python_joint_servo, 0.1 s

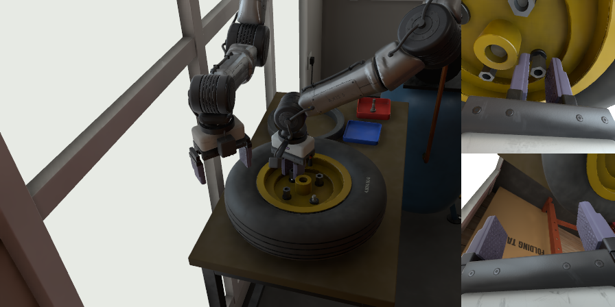R joints 21 4 -7 83 7 -103 -38, 522 -220 265, 0 0 -100, -70 71 0, 94. L joints 46 -8 -115 61 54 -59 -112, 321 -119 116, 0 0 -100, -36 -93 0, 24. Torso joints 658. Camera 1198 94 837, -74 -32 -59, -33 94 -10
right.servo_j([0.358, 0.069, -0.130, 1.446, 0.113, -1.792, -0.659])
right.gripper.move(0.094)
left.servo_j([0.801, -0.147, -2.000, 1.069, 0.945, -1.032, -1.948])
left.gripper.move(0.024)
torso.move(0.658)

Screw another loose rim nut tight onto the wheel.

right.servo_j([0.357, 0.069, -0.130, 1.446, 0.113, -1.792, -0.659])
left.servo_j([0.748, -0.130, -1.908, 1.066, 0.869, -1.080, -1.439])
